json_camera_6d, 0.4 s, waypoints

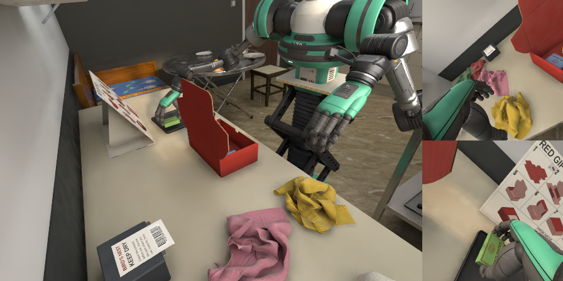R -185 -98 1020, 8 84 54, -85 34 -40, 72, tips 16 10 125, 21 95 125, 4 97 125, -12 94 121, -28 95 107. L 281 -9 537, 8 84 54, 86 -33 39, 78, tips 15 0 124, 21 -93 125, 4 -93 125, -13 -94 121, -27 -95 107. Base. Camera 1298, -8 -84 -54
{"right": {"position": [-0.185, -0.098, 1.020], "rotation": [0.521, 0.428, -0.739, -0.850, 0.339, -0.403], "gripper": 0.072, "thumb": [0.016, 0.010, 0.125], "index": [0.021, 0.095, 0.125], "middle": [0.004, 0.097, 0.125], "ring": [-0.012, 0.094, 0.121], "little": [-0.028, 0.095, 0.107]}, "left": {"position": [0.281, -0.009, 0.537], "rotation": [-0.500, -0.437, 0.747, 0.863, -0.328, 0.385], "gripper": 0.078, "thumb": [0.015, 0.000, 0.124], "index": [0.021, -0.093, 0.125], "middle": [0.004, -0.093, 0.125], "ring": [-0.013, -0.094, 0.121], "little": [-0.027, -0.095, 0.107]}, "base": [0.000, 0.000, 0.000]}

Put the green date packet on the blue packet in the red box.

{"right": {"position": [-0.188, -0.135, 0.996], "rotation": [0.521, 0.428, -0.738, -0.849, 0.344, -0.400], "gripper": 0.056, "thumb": [0.016, 0.021, 0.124], "index": [0.021, 0.088, 0.126], "middle": [0.004, 0.094, 0.125], "ring": [-0.013, 0.090, 0.121], "little": [-0.028, 0.093, 0.108]}, "left": {"position": [0.282, -0.009, 0.537], "rotation": [-0.500, -0.437, 0.747, 0.863, -0.328, 0.385], "gripper": 0.078, "thumb": [0.015, -0.001, 0.124], "index": [0.021, -0.094, 0.125], "middle": [0.004, -0.094, 0.125], "ring": [-0.012, -0.094, 0.121], "little": [-0.027, -0.095, 0.107]}, "base": [0.000, 0.000, 0.000]}
